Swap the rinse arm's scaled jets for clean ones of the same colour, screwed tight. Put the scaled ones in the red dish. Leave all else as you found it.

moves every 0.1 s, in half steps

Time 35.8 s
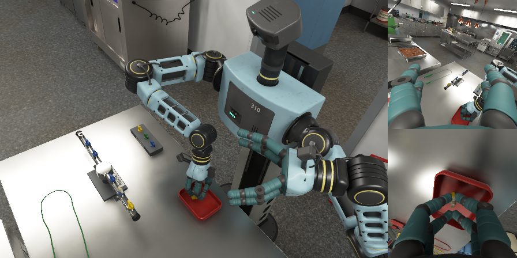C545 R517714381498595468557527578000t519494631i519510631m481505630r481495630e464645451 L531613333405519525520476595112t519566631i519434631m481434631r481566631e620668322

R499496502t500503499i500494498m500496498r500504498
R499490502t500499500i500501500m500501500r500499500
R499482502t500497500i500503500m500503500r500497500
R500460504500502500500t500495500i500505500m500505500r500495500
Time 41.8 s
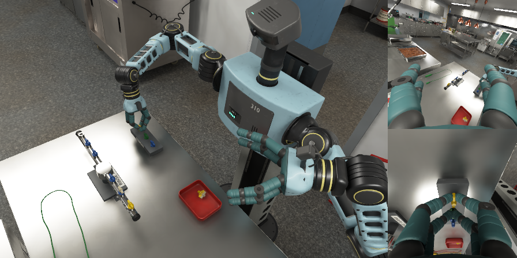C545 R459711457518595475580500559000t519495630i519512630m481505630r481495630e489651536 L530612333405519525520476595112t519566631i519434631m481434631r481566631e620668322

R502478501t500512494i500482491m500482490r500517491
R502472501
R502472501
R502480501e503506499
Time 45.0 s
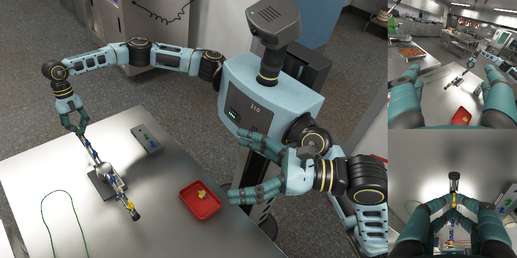C545 R409693432521595476577499564000t519495630i519512630m481505630r481495630e460644490 L530612333405519525520476595112t519566631i519434631m481434631r481566631e620668322

R502510501
R504508501
R502504501
R502502501500504500500
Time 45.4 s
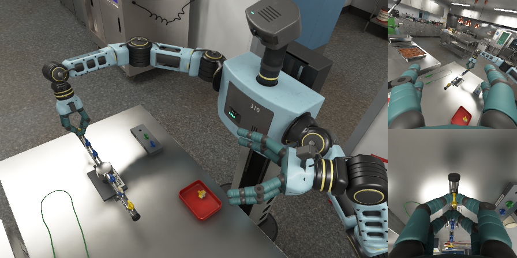C545 R409694432521595476577499564000t519495630i519512630m481505630r481495630e460645491 L530612333405519525520476595112t519566631i519434631m481434631r481566631e620668322

R502502501500524500500
R500502500500546500500
R499502502500572500500
R499502502500588500500
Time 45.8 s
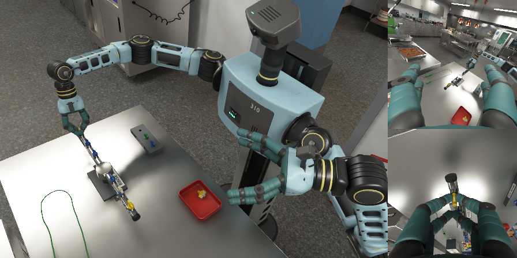C545 R408694432512595471593500536000t518495630i519512630m481505630r481495630e461645495 L530612333405519525520476595112t519566631i519434631m481434631r481566631e620668322

R499502502498600499500
R499502502498604499500
R499502502498598499500
R499502502498584499500
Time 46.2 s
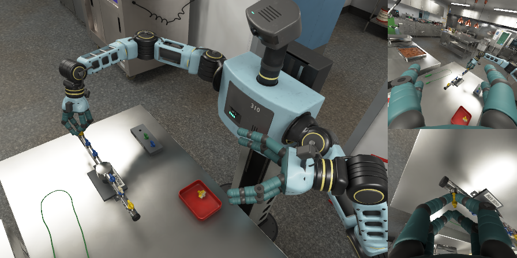C545 R408694432493595470597500475000t518495630i519511630m481505630r481495630e464645504 L530612334405519525520476595112t519566631i519434631m481434631r481566631e620668322

R500502500498554499500
hold
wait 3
R501500498t500506498i500490496m500491496r500509496
Rt500501500i500501500m500499500r500499500
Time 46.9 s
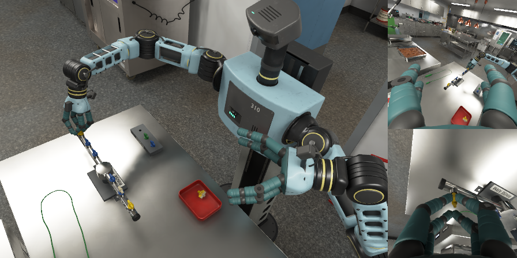C545 R407694433488595471591499459001t518495631i519512630m481506631r481494630e464645506 L530612334405519525520476595112t519566631i519434631m481434631r481566631e620668322

R501494498t500498500i500502500m500502500r500498500
R503488499499498502500t500496500i500504500m500504500r500496500
R515480501500478506500t500488500i500510500m500511500r500490500
R528478504500456511500t500475499i500523500m500522500r500478500e510492519
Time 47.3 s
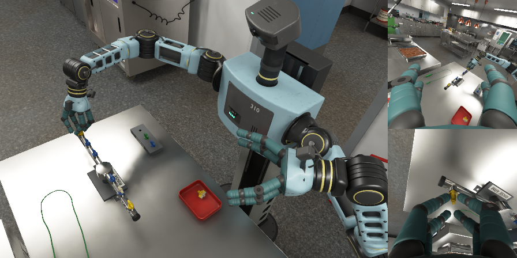C545 R408692432488595470594501467017t519486631i519519631m481513631r481487631e465645506 L530613333405519525520476595112t519566631i519434631m481434631r481566631e620668322

R540486508499428519500t500472500i500526500m500527500r500473500
R543500510498416523500t500481500i500517500m500521500r500479500
R533516508498432516500i500506500m500513500
R519524505498460510500
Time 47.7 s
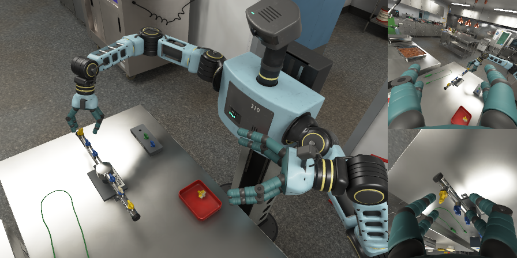C545 R415692433492593465599513511060t519463631i519538631m481536631r481464631e467645512 L530612334405519525520476595112t519566631i519434631m481434631r481566631e620668322

R507518503t500499500
R504508501
Rr500499500
R503498503500500500500
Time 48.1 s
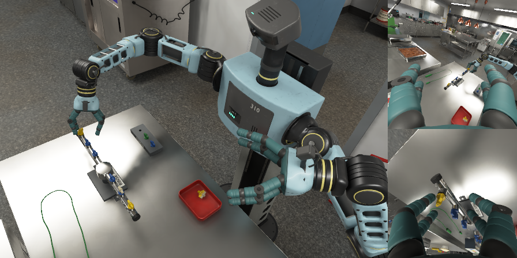C545 R416694433492593464598514515060t519462631i519538631m481538631r481463631e468646513 L530612333405519525520476595112t519566631i519434631m481434631r481566631e620668322

R501498503
hold
R502500501
R512500509500496500500
R520500514500492500500
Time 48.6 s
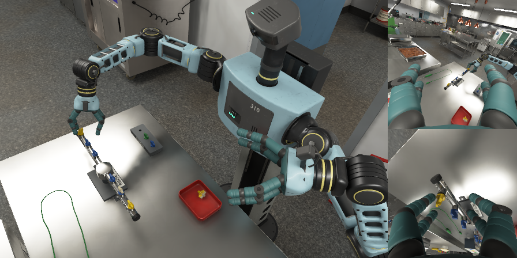C545 R416694434492593464598514515060t519462631i519538631m481538631r481462631e468646514 L530612333405519525520476595112t519566631i519434631m481434631r481566631e620668322

R527498514500490500500
R527498508500488500500
R526500499501488498500
R524500492501488498500
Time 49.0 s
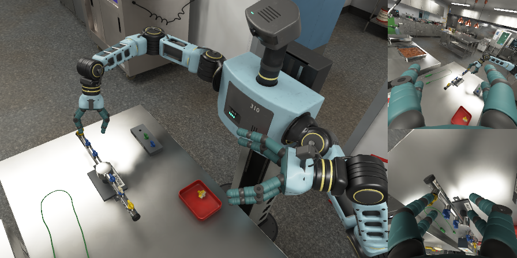C545 R420694436495593464597514522063t519459631i519538631m481538631r481462631e470647516 L530612334405519525520476595112t519566631i519434631m481434631r481566631e620668322

R519498484500490500500t500504500
R515498476498488499500
R507500470498488499500t499505500
R499500468500488500500
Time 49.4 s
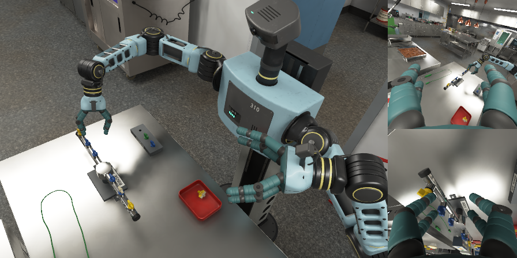C545 R422694433498593463595514528057t519465631i519538631m481538631r481462631e469647515 L530612334405519525520476595112t519566631i519434631m481434631r481566631e620668322

R488500474500488500500t498500500
R482500485500488500500t499497500
R479500494500488500500
R475500504500488500500t500495501
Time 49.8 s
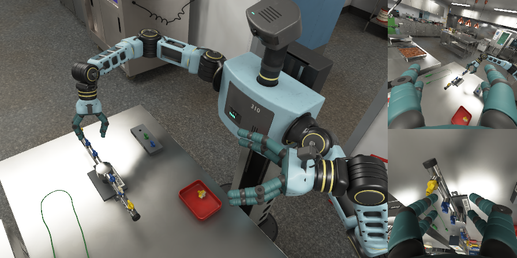C545 R420694429501593464593513535055t518466631i519538631m481538631r481462631e466646510 L531612333405519525520476595112t519566631i519434631m481434631r481566631e620668322

R476500512500488500500t500494501
R480500520500488500500t500494500
R486500527499490502500t500495500
R490500533499490502500
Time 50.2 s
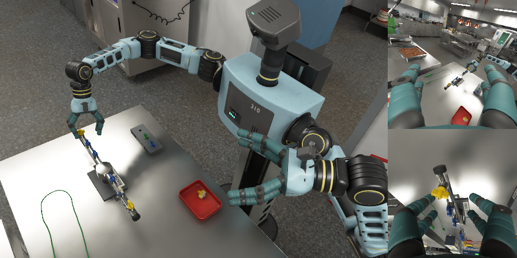C545 R416694432503593464590513542061t518460631i519538631m481538631r481462631e466646509 L530613333405519525520476595112t519566631i519434631m481434631r481566631e620668322

R498500535500490500500t501499500
R506500534500490500500
R514498531500490500500t501503500
R521498525500490500500
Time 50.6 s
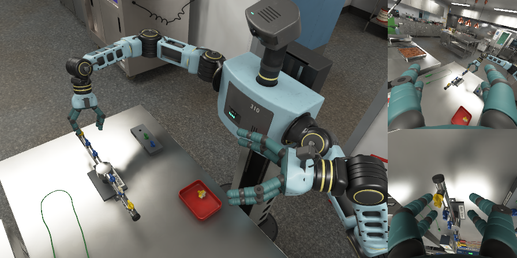C545 R416695437505593464587514547064t518457631i519538631m481538631r481462631e467647512 L530612333405519525520476595112t519566631i519434631m481434631r481566631e620668322

R523498517500490500500t500505500
R525500507500490500500
R525500496500490500500t500506500
R523498489501488498500t500506499
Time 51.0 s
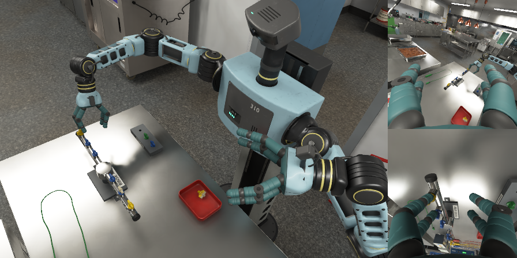C545 R420695439507593464583514553063t519459631i519538631m481538631r481462631e469647515 L530612334405519525520476595112t519566631i519434631m481434631r481566631e620668322

R520498482501488498500t500506499
R516498474500488500500t499506500
R507498470500488500500t499503500
R498498471500488500500e485492471
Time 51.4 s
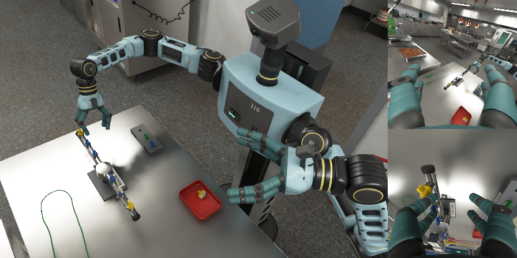C545 R422695436510593465580513559055t519467631i519538631m481538631r481462631e467647512 L530612334405519525520476595112t519566631i519434631m481434631r481566631e620668322

R488498476500488500500t499497500e484490468
R482500485499488502500t500495501
R476500495499488502500t500494501
R475500504498490499500t500493501
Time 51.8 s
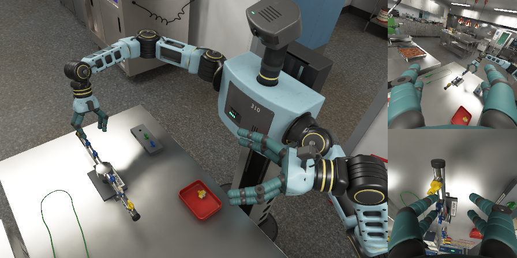C545 R420695433513593466575514565055t518466631i519538631m481538631r481462631e465646507 L531612333405519525520476595112t519566631i519434631m481434631r481566631e620668322

R474500514500490500500t500494500
R477500521500490500500t500494500
R481500527500490500500
R488500532500490500500t501498500
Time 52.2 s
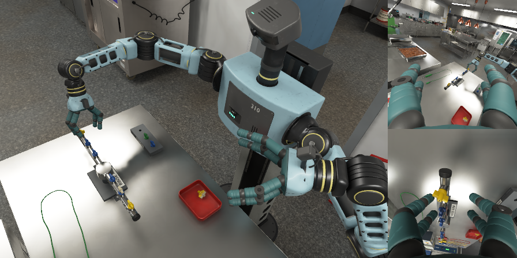C545 R416695435515593467571513569062t518460631i519538631m481538631r481462631e464646505 L530613333405519525520476595112t519566631i519434631m481434631r481566631e620668322

R496500533500490500500
R505500534500490500500t501503500
R512500530500490500500
R517500523500490500500t500505500
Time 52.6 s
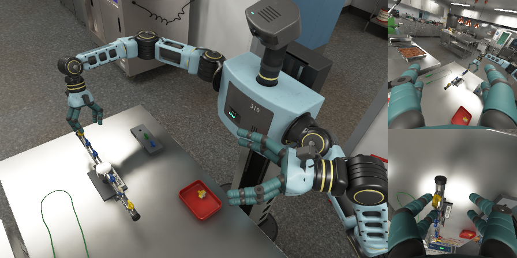C545 R415695441518593467565514575065t519457631i519538631m481538631r481462631e465646507 L530612333405519525520476595112t519566631i519434631m481434631r481566631e620668322

R522500515502490501500t500506500
R524498505500488500500t500506500
R525498495500488500500t500506500
R524498488500488500500t500506500
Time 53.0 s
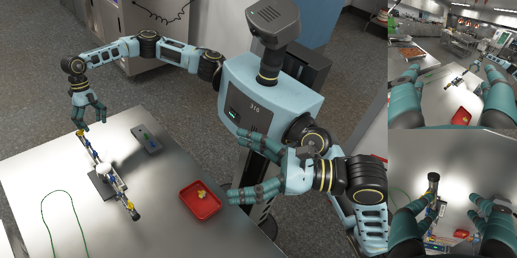C545 R418695443519593469561514578062t519460631i519538631m481538631r481462631e466647510 L530612333405519525520476595112t519566631i519434631m481434631r481566631e620668322

R520498480500488500500
R515498476500488500500t499502500
R506498472500488500500
R497500473500488500500t499498500
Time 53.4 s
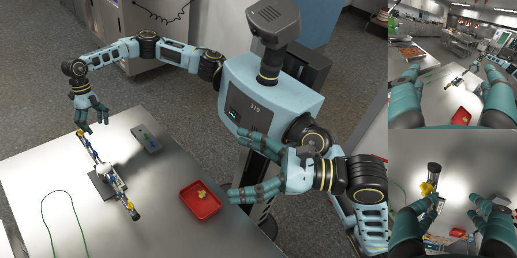C545 R421695439522593471554513583054t519467631i519538631m481538631r481462631e465646507 L530612334405519525520476595112t519566631i519434631m481434631r481566631e620668322

R487500478500490500500t499496500
R480500486500490500500t499494500
R475500493500490500500t499493500
R471500502499488502500t500493500
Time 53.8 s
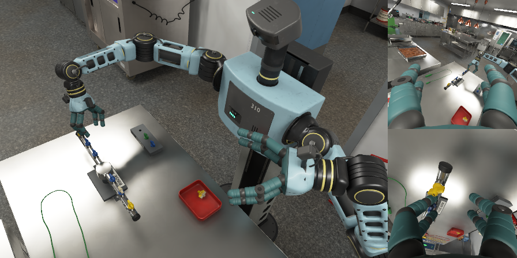C545 R419695436524593472549513586056t518466631i519538631m481538631r481462631e462646501 L531612333405519525520476595112t519566631i519434631m481434631r481566631e620668322

R472500513499488502500t500494500
R476498519500490500500t501495500
R486484516500494500500
R495472509t501500501
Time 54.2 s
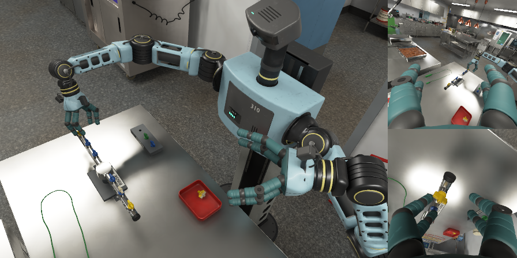C545 R414695438526593474543513589064t518458631i519538631m481538631r481462631e461646498 L530612333405519525520476595112t519566631i519434631m481434631r481566631e620668322

R500474504
Rt500503500
R502494501t500503500
hold
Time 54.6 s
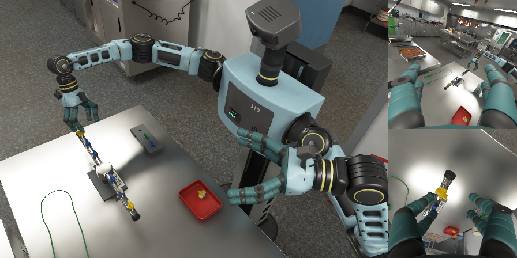C545 R413691439526593474542514590061t518461631i519538631m481538631r481462631e461645498 L530612333405519525520476595112t519566631i519434631m481434631r481566631e620668322

hold
R502500490510474502500t500505500i500495500m500495500r500505500
R500500477518450503500
R499504468521436501500t500505500i500495500m500495500r500505500
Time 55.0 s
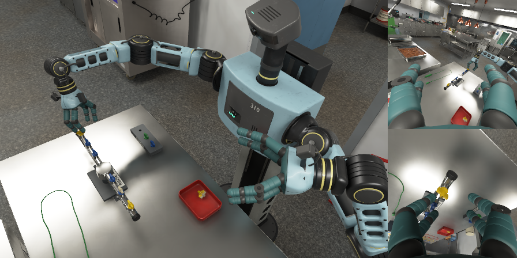C545 R413691437528594482529509595054t518465631i519535631m481535631r481465631e460644491 L530612334405519525520476595112t519566631i519434631m481434631r481566631e620668322

R500510470520442499500t500505500i500495500m500495500r500505500
R501516481513460499500t500505500i500495500m500495500r500505500
R502516494t500505500i500495500m500495500r500505500
R504512501t500505500i500495500m500495500r500505500
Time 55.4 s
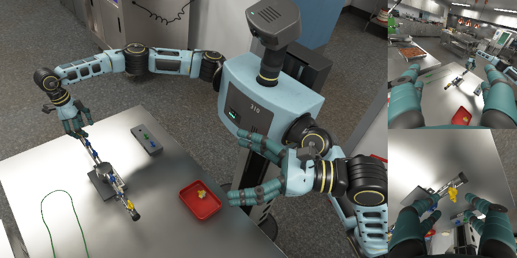C545 R413694433532595499502500600043t518470631i519530631m481530631r481470631e458644478 L530613333405519525520476595112t519566631i519434631m481434631r481566631e620668322

Rt500506500i500495500m500494500r500505500
Rt500506500i500495500m500494500r500505500
Rt500506500i500495500m500494500r500505500
Rt500506500i500495500m500494500r500505500
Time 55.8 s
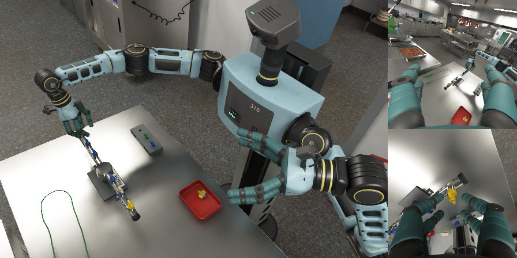C545 R413695433531595499502500600030t518478631i519524631m481523631r481476631e458645478 L530612333405519525520476595112t519566631i519434631m481434631r481566631e620668322

Rt500506500i500495500m500494500r500505500
Rt500506500i500495500m500494500r500505500
Rt500506500i500495500m500494500r500505500
Rt500506500i500495500m500494500r500505500
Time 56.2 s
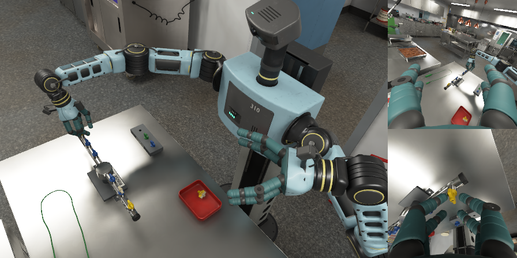C545 R413695433531595499502500600017t518485631i519518631m481516631r481482631e458645478 L530612333405519525520476595112t519566631i519434631m481434631r481566631e620668322

Rt500506500i500495500m500494500r500505500
Rt500506500i500495500m500494500r500505500
Rt500500499i500495500m500494499r500505500
Ri500495500m500494500r500505500
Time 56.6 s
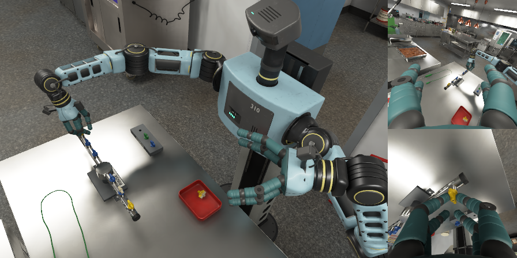C545 R413695433531595499502500600008t518489632i519514631m481510631r481487631e458645478 L530612333405519525520476595112t519566631i519434631m481434631r481566631e620668322

Ri500499500m500495500r500505500
Ri500501500m500496500r500505500
R502500501499506502500r500505500
R501500498499532502500t500506498i500490496m500490496r500509496
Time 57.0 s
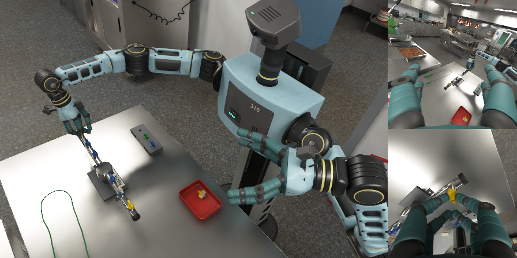C545 R413695433531595499503500600009t518487631i519513631m481506632r481492632e458645478 L530612333405519525520476595112t519566631i519434631m481434631r481566631e620668322

R500498496500562500500t500519490i500470483m500471481r500528482
R498498493500582500500t500530480i500457465m500459462r500541464e504496540
R498498493500590500500t500532477i500455459m500457455r500543458
R496496492500590500500m500457456
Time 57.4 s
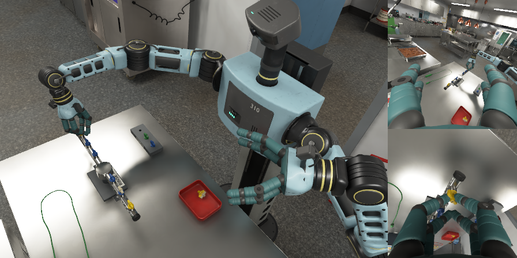C545 R412695432527595486546500589003t518491629i519509630m481503630r481494630e459644485 L530612333405519525520476595112t519566631i519434631m481434631r481566631e620668322

R496496492498590499500t501530479i500456460m500458457
R494496493500590500500
R493496495499592502500
R491496497499592502500
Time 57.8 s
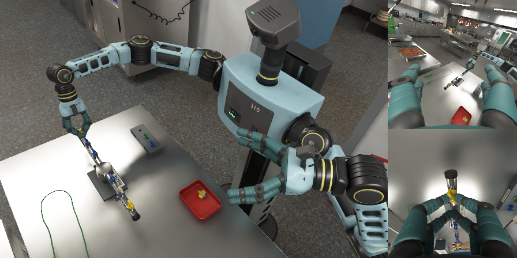C545 R411695430515595474587500549003t519491629i519510630m481503630r481494630e460645495 L530612334405519525520476595112t519566631i519434631m481434631r481566631e620668322

R491496497497590501500
R492496499498580499500
R492496499500568500500
R493496502500556500500
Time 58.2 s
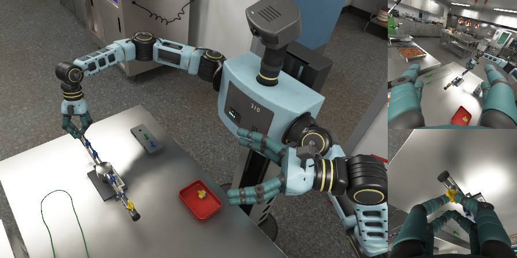C545 R409695430500595469600499500003t518490629i519510630m481503630r481494630e462645501 L530612333405519525520476595112t519566631i519434631m481434631r481566631e620668322

R496496500499544502500
R496496500499528502500
hold
hold
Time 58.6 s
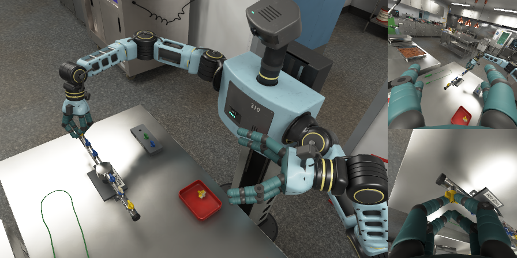C545 R408695430495595470598499481004t515489630i519510630m481503630r481494630e463645503 L530612334405519525520476595112t519566631i519434631m481434631r481566631e620668322

hold
R496496499499506502500t502525485i499463473m500464471r500535472
R496494499t501509496i500485493m500486492r500514493
R497488497t500499500i500501500m500501500r500499500
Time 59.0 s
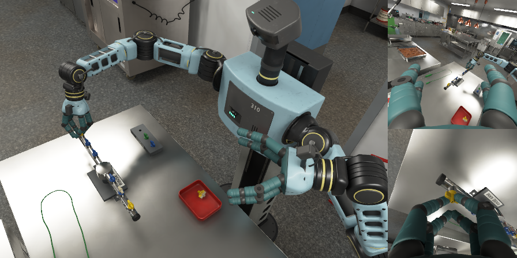C545 R408695430495595470598499480005t515489630i519511631m481504631r481493631e463645503 L530612334405519525520476595112t519566631i519434631m481434631r481566631e620668322

R500478496t501497500i500503500m500503500r500497500
R509458486502498507500t501495500i500505500m500504500r500495500e503478499
R523446472504492512500t502482500i500515499m500521500r500482500e500474494
R551452444511482523500t502482500i500519499m500524500r500479500
